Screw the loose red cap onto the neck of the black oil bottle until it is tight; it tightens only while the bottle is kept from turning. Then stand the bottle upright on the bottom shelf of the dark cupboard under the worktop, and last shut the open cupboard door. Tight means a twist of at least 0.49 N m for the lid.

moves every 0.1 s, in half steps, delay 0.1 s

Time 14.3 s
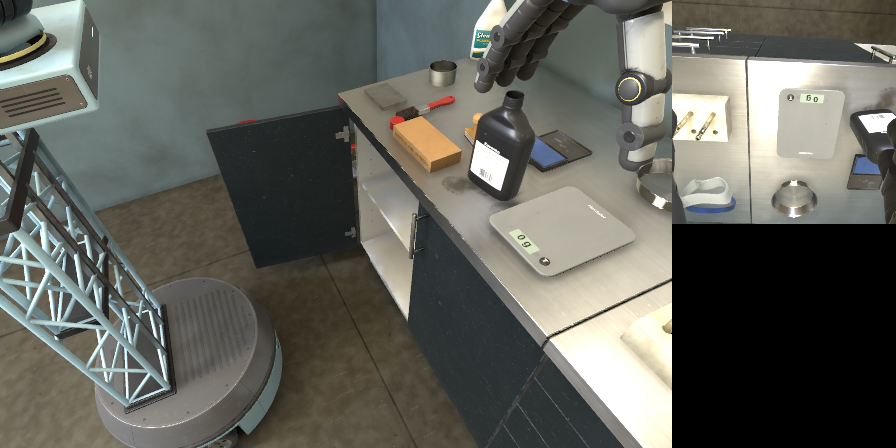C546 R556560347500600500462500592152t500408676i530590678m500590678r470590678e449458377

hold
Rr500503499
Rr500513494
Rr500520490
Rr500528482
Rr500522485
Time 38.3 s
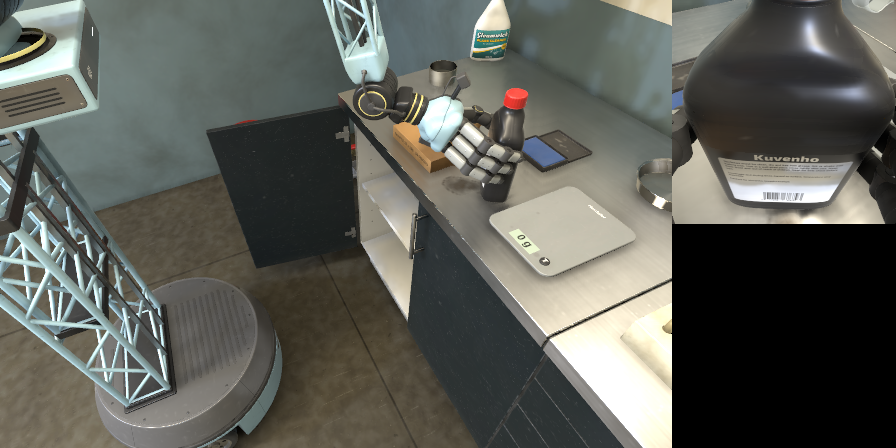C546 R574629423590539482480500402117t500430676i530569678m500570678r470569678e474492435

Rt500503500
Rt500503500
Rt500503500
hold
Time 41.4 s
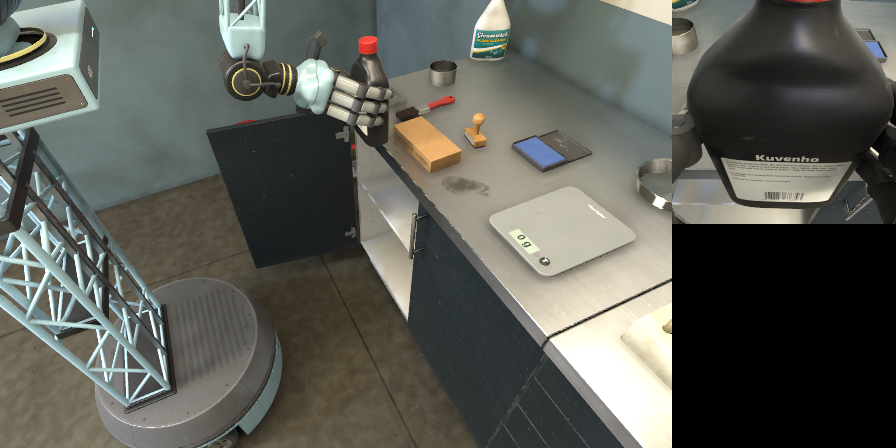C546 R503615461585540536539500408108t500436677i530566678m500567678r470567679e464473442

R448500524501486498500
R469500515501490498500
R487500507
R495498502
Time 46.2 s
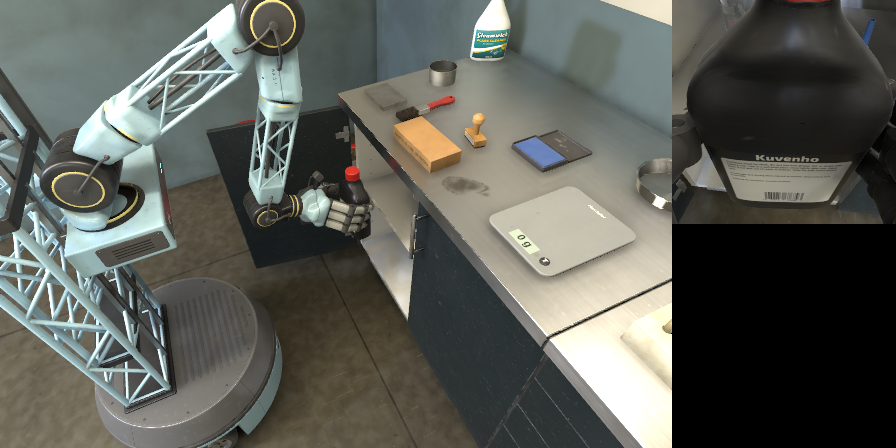C546 R495704466582539542546500411108t500436677i530566678m500567678r470567679e465565444

R498506499
hold
hold
hold
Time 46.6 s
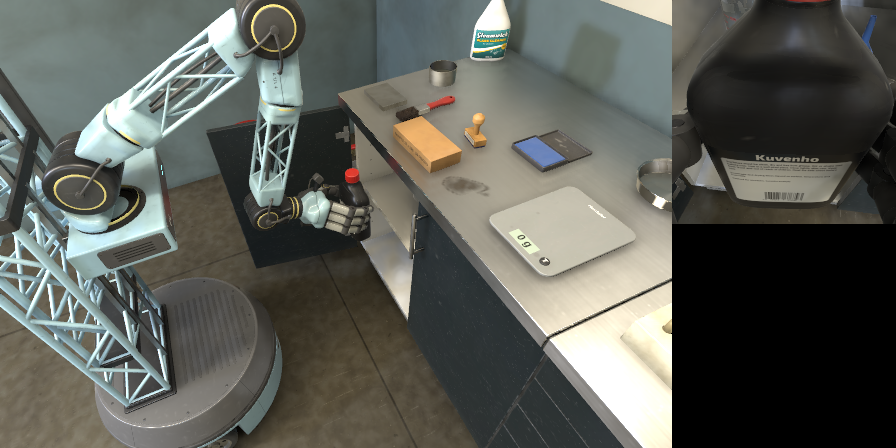C546 R495705466582539542546500411108t500436677i530566678m500567678r470567679e465566444

hold
R498508499
R498522499
R500546500
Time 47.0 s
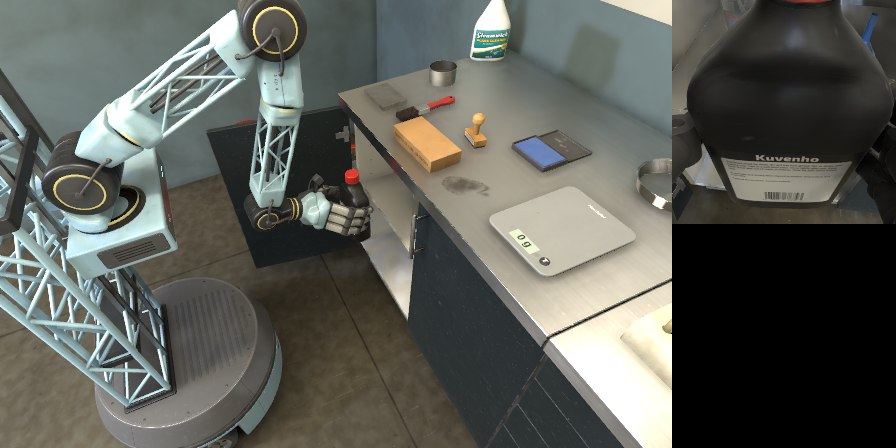C546 R495708466582539542546500411108t500436677i530566678m500567678r470567679e466569444

R500566500
R498586499e538600514
R498598499e536614513
R498606499e533618511
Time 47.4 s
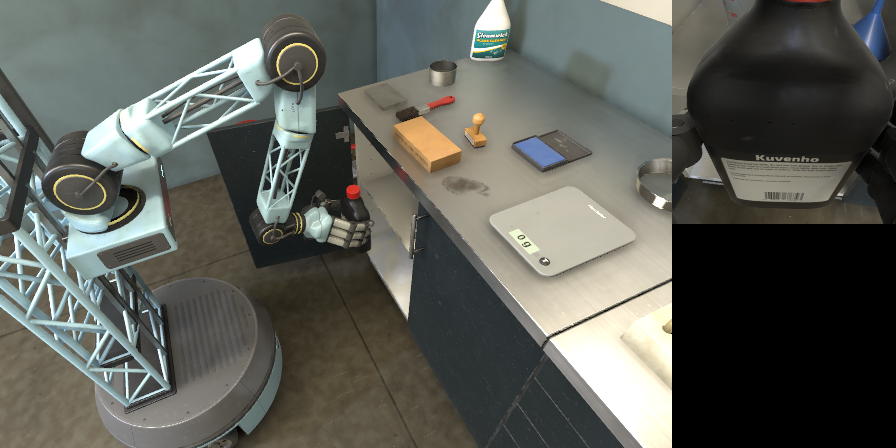C546 R495729466582539543546500411108t500436677i530566678m500567678r470567679e474589446

R498610499e527622505
R498612499e520620506
R498618499e513622505
R498622499e508624506
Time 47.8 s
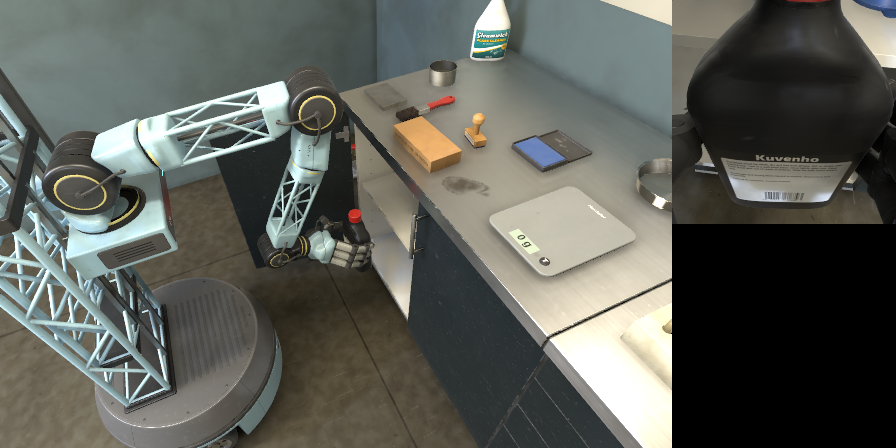C546 R495751466582538543546500411108t500436677i530566678m500567678r470567679e479617447

R498626499
R500628500
R505626503e488616498
R518620509e483602502
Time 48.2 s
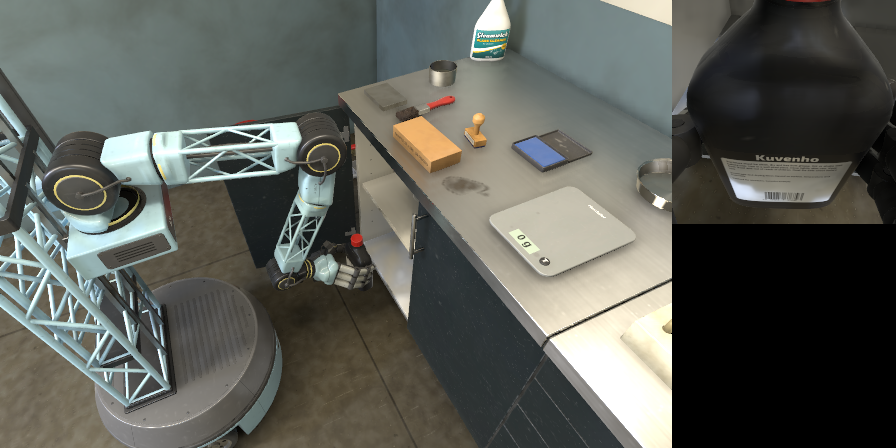C546 R496783466582538543546500411108t500436677i530566678m500567678r470567679e478645447

R541604520e482580504
R563582531
R578552542
R588528547
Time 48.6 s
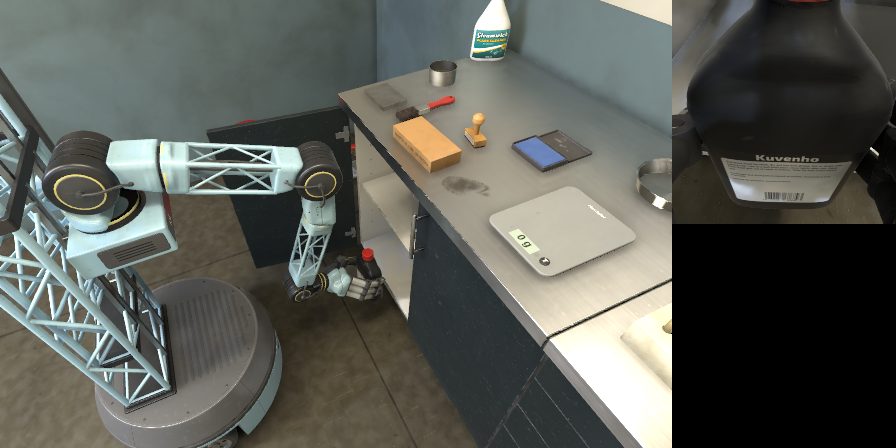C546 R508799472582538543546500411108t500436677i530566678m500567678r470567679e474660447

R596508549e498490517
R596498549e499486520
R598494550e500488513
R594492548e499492515
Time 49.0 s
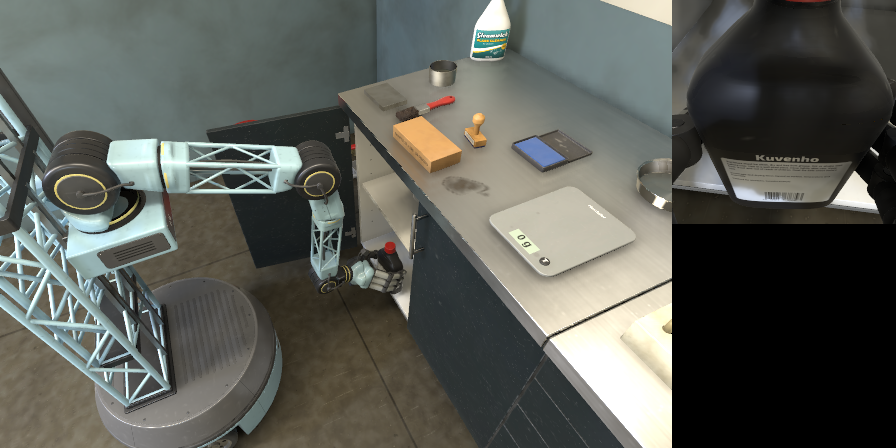C546 R532802485582538543546500411108t500436677i530566678m500567678r470567679e473659450

R587492545
R570496538
R546508525
R521518511
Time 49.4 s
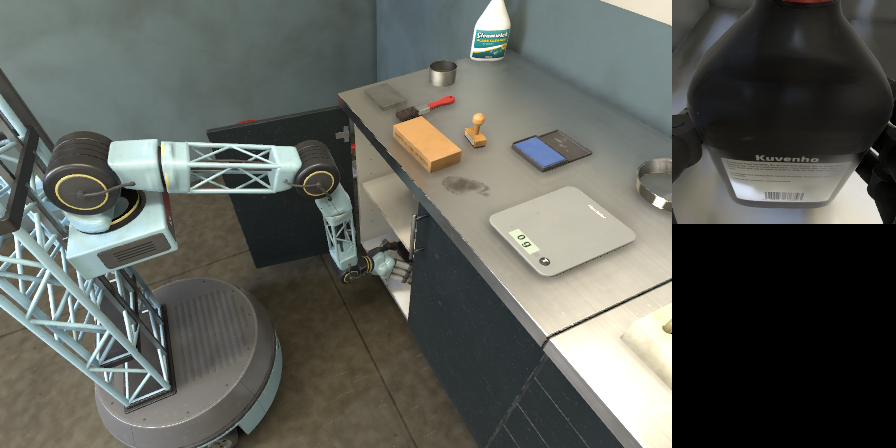C546 R544803491582539542546500411108t500436677i530566678m500567678r470567679e472662452

R507518504
R502512501
R498510499
R498508499
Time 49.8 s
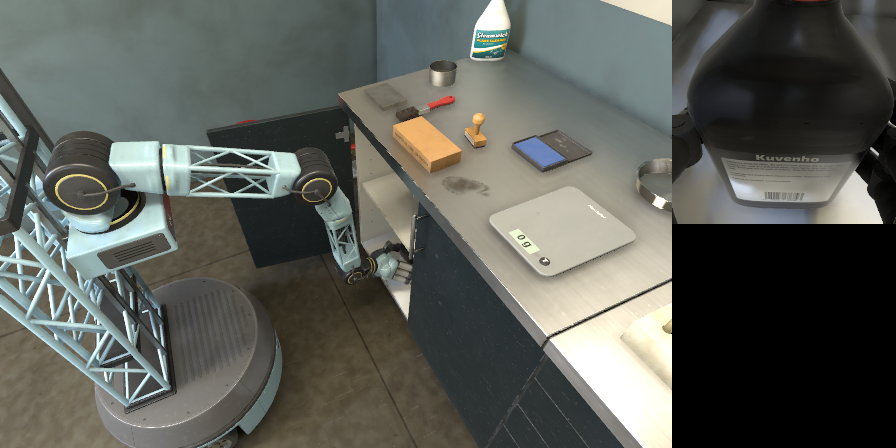C546 R546807492582538542546500411108t500436676i530566678m500567678r470567679e471666451

hold
hold
R495510502t500519500i500489501m500488501r500489501
Rt500508500i500495500m500495500r500496500
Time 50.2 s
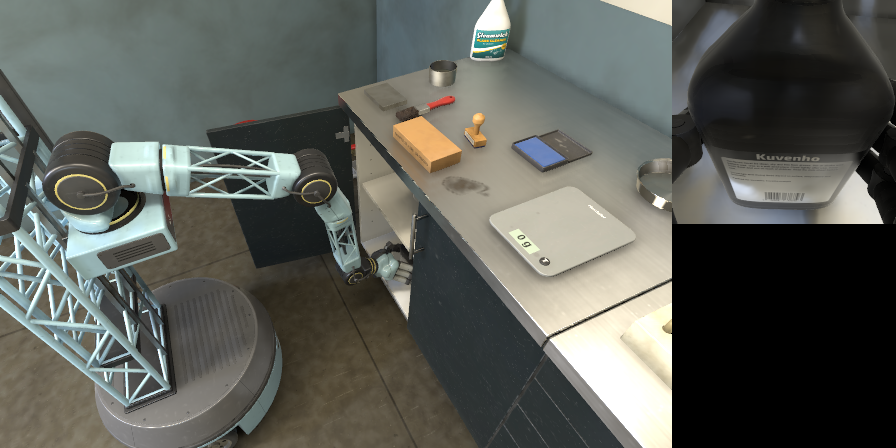C546 R546807491582538542546500411108t500436676i530566678m500567678r470567679e471667451

Rt500499500i500500501m500500501r500501500
Ri500501500m500501500
Rt500499500
Rr500500501
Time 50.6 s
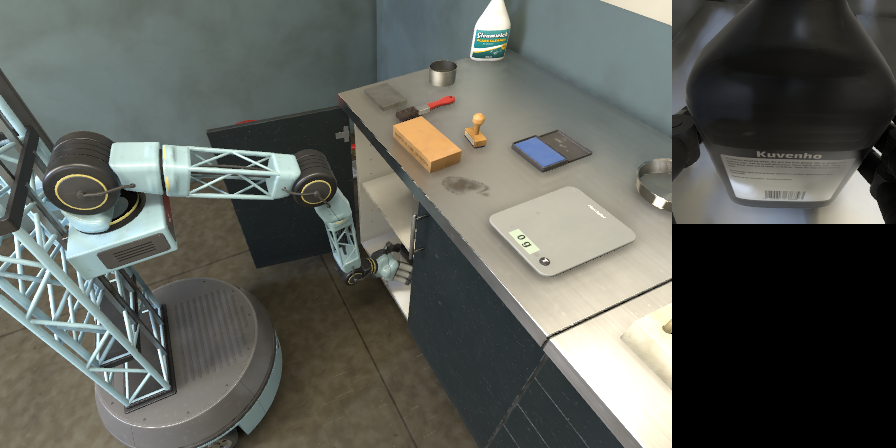C546 R546808492582538542546500411113t500434676i530569678m500570678r470569678e470667451

R497502501499500502500t500498500i500501500m500501500r500501500
Rt500492500i500505500m500505500r500505500
Rt500488500i500510500m500510500r500510500
Rt500487500i500510500m500509500r500510500
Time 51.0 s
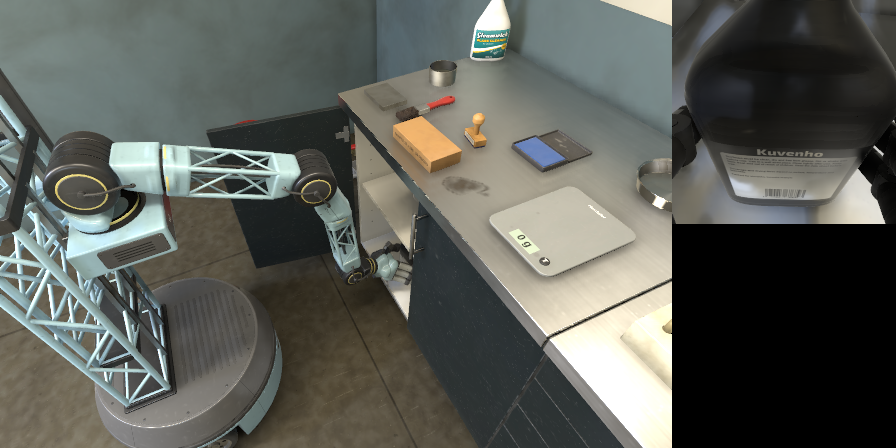C546 R545808492582539542546500411128t500426676i530576679m500577678r470577679e470667452

Rt500492500i500505500m500504500r500505500
Ri500500499m500499500
Ri500498500r500498500
R491498495t500497500i500502500m500502500r500501500
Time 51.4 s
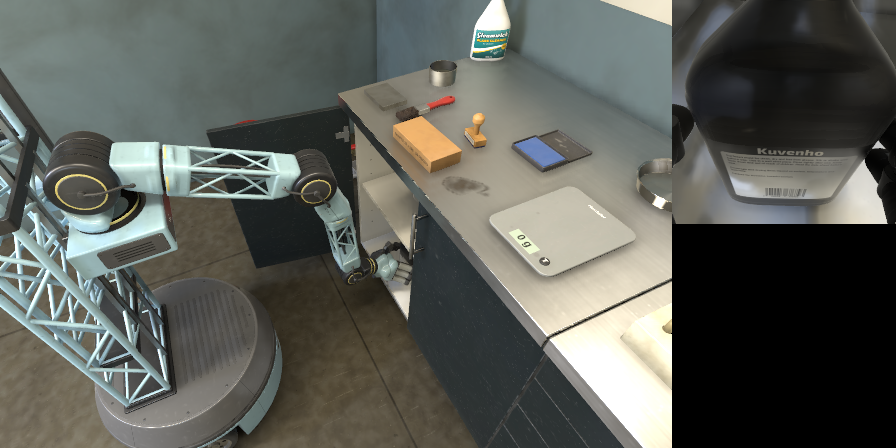C546 R545808492582539542546500411135t500420676i530578678m500578678r470579679e470667452

R481498490t500494500i500506500m500506500r500505500
R463496480
R447492472
R431492463e505486498
